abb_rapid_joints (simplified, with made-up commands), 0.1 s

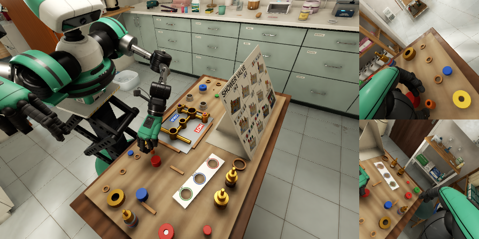R joints 58 137 -24 120 130 -63 5, 350 -411 359, 0 0 -100, 100 0 0, 96, tips 15 -12 123, 23 106 124, 6 106 125, -10 40 66, -21 39 60. L joints 78 0 -72 75 83 -69 -33, 441 -200 69, 0 0 -100, 18 98 0, 29, tips 14 -25 124, 24 -69 125, 6 -69 125, -10 -40 66, -21 -39 59. Torso joints 203. Base. Camera 738 -545 604, -30 66 -69, 94 34 -8
T_ROB_R: MoveAbsJ [58.0,137.1,-24.4,119.7,130.0,-63.4,4.8], v10, fine, tool0;
T_ROB_R: g_MoveTo 96.0;
T_ROB_R: Set_thumb [15.0,-12.3,123.0];
T_ROB_R: Set_index [23.2,105.5,124.3];
T_ROB_R: Set_middle [6.1,106.3,125.3];
T_ROB_R: Set_ring [-10.1,40.2,66.4];
T_ROB_R: Set_little [-21.4,39.1,60.0];
T_ROB_L: MoveAbsJ [78.0,0.2,-71.8,75.4,83.1,-69.1,-32.7], v10, fine, tool0;
T_ROB_L: g_MoveTo 29.3;
T_ROB_L: Set_thumb [14.4,-24.7,124.4];
T_ROB_L: Set_index [23.7,-69.1,125.5];
T_ROB_L: Set_middle [6.5,-68.9,125.4];
T_ROB_L: Set_ring [-9.8,-39.9,65.9];
T_ROB_L: Set_little [-21.4,-39.1,59.1];
Set_torso [202.8];
Set_base [0.0,0.0,0.0];

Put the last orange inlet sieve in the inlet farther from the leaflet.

T_ROB_R: Set_thumb [14.9,-12.0,123.1];
T_ROB_R: Set_index [22.6,105.6,124.3];
T_ROB_R: Set_middle [5.4,106.3,125.3];
T_ROB_R: Set_ring [-10.1,40.4,66.3];
T_ROB_R: Set_little [-21.1,38.7,60.2];
T_ROB_L: MoveAbsJ [77.1,0.2,-72.1,75.1,82.6,-68.3,-33.3], v40, fine, tool0;
T_ROB_L: g_MoveTo 29.7;
T_ROB_L: Set_thumb [14.5,-24.8,124.4];
T_ROB_L: Set_index [23.7,-69.6,125.5];
T_ROB_L: Set_middle [6.7,-69.5,125.4];
T_ROB_L: Set_ring [-9.8,-39.8,65.8];
T_ROB_L: Set_little [-21.1,-39.3,58.5];
Set_base [-0.1,0.0,0.0];
